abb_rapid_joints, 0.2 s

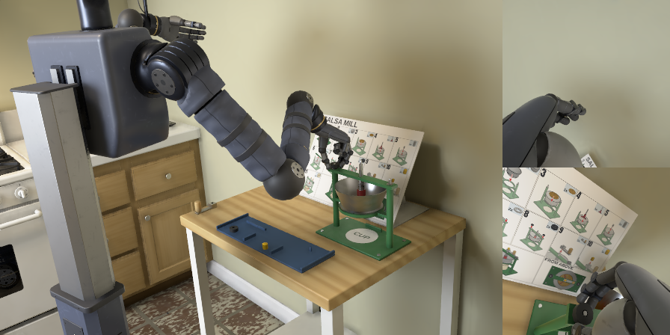R joints 20 32 -18 106 7 -93 54, 546 -324 208, 0 0 -100, 82 -58 0, 23, tips 13 28 124, 24 66 125, 6 65 124, -10 42 56, -22 42 51. L joints 56 38 -27 139 32 -91 133, 516 116 610, 59 -79 -19, -77 -62 16, 96, tips 15 12 123, 21 -106 124, 4 -106 125, -13 -107 122, -28 -104 102. Torso joints 917. Base. Camera -671 -989 693, 74 59 -33, 60 -80 -8
T_ROB_R: MoveAbsJ [19.9,31.7,-18.2,106.3,6.9,-92.5,53.8], vmax, fine, tool0;
T_ROB_R: g_MoveTo 22.6;
T_ROB_R: Set_thumb [13.4,27.6,124.0];
T_ROB_R: Set_index [24.0,65.7,125.1];
T_ROB_R: Set_middle [6.2,64.9,124.5];
T_ROB_R: Set_ring [-10.4,42.4,56.2];
T_ROB_R: Set_little [-22.0,42.1,50.8];
T_ROB_L: MoveAbsJ [56.3,37.5,-27.3,138.6,32.1,-90.5,133.4], vmax, fine, tool0;
T_ROB_L: g_MoveTo 96.0;
T_ROB_L: Set_thumb [15.0,12.0,123.1];
T_ROB_L: Set_index [21.1,-105.7,124.2];
T_ROB_L: Set_middle [4.0,-106.2,125.3];
T_ROB_L: Set_ring [-12.6,-106.9,121.5];
T_ROB_L: Set_little [-28.2,-104.4,102.2];
Set_torso [917.4];
Set_base [0.0,0.0,0.0];

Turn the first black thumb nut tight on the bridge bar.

T_ROB_R: MoveAbsJ [17.1,40.4,-16.6,106.8,25.7,-76.9,32.2], vmax, fine, tool0;
T_ROB_R: g_MoveTo 27.4;
T_ROB_R: Set_thumb [12.4,25.6,124.0];
T_ROB_R: Set_index [24.6,67.8,125.0];
T_ROB_R: Set_middle [6.3,67.7,124.3];
T_ROB_R: Set_ring [-10.6,42.6,56.0];
T_ROB_R: Set_little [-21.6,42.1,50.7];
T_ROB_L: MoveAbsJ [56.2,37.6,-27.3,138.5,32.1,-90.4,133.4], vmax, fine, tool0;
Set_base [0.1,0.0,0.0];
